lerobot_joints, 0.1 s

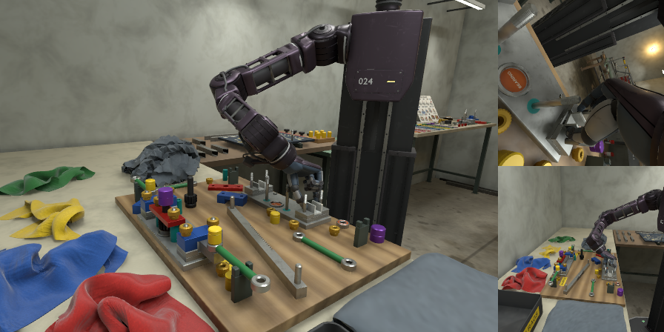R joints 52 49 -80 97 112 -70 -128, 360 -102 64, 13 40 -91, -90 43 6, 18, tips 13 17 104, 12 59 105, 5 37 53, -8 36 47, -19 35 43. Torso joints 731. Base. Camera 1037 41 319, -88 -39 -25, -41 91 3
{"j1.pos": 52.3, "j2.pos": 48.8, "j3.pos": -80.5, "j4.pos": 96.8, "j5.pos": 112.0, "j6.pos": -70.1, "j7.pos": -128.1, "grip.pos": 23, "thumb_x.pos": 12.6, "thumb_y.pos": 17.3, "thumb_z.pos": 104.2, "index_x.pos": 12.5, "index_y.pos": 59.1, "index_z.pos": 105.4, "middle_x.pos": 5.2, "middle_y.pos": 37.3, "middle_z.pos": 53.0, "ring_x.pos": -8.1, "ring_y.pos": 35.8, "ring_z.pos": 47.5, "little_x.pos": -18.6, "little_y.pos": 34.7, "little_z.pos": 43.1, "t1.pos": 730.6, "forward.pos": 0.0, "left.pos": 0.0, "turn_left.pos": 0.0}

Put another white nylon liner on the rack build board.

{"j1.pos": 52.5, "j2.pos": 48.9, "j3.pos": -80.3, "j4.pos": 96.3, "j5.pos": 112.3, "j6.pos": -70.6, "j7.pos": -128.5, "grip.pos": 32, "thumb_x.pos": 13.6, "thumb_y.pos": 10.0, "thumb_z.pos": 105.0, "index_x.pos": 12.4, "index_y.pos": 59.3, "index_z.pos": 105.4, "middle_x.pos": 5.2, "middle_y.pos": 37.4, "middle_z.pos": 53.6, "ring_x.pos": -8.4, "ring_y.pos": 36.4, "ring_z.pos": 47.5, "little_x.pos": -18.4, "little_y.pos": 34.7, "little_z.pos": 43.1, "t1.pos": 730.5, "forward.pos": 0.0, "left.pos": -0.1, "turn_left.pos": 0.0}
